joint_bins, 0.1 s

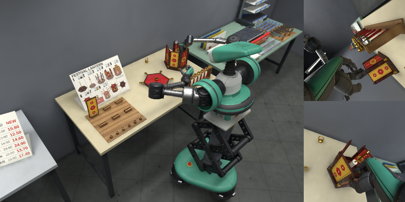R joints 108 39 -105 78 63 -68 75, 675 -231 173, 2 2 -100, 89 -45 0, 5, tips 16 33 124, 16 60 125, 7 45 65, -10 42 57, -22 42 52. L joints 94 39 -113 125 -36 -39 28, 481 -78 192, 96 -28 -9, 28 96 1, 42, tips 15 -19 125, 24 -75 126, 7 -75 125, -10 -40 66, -21 -39 59. Torso joints 221. Base. Camera -528 1133 1323, 54 -47 -69, -64 -77 3

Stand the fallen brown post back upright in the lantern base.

127 127 128 127 128 129 128 0 128 128 128 128 128 128 128 128 128 128 128 128 128 128 128 128 128 128 128 128 128 128 111 128 128 128 128 128 128 128 128 128 128 128 128 128 128 128 128 128 128 128
